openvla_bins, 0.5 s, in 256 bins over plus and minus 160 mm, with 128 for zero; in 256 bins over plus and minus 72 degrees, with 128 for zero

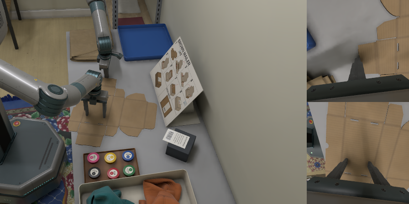R -302 63 1658, -9 67 74, 99 12 1, 79. L -274 -154 1856, -8 58 81, -10 81 -58, 0. Base. Camera 2092, 9 -67 -74

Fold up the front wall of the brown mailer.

128 128 128 128 128 128 159 128 120 116 128 128 128 0 128 128 128
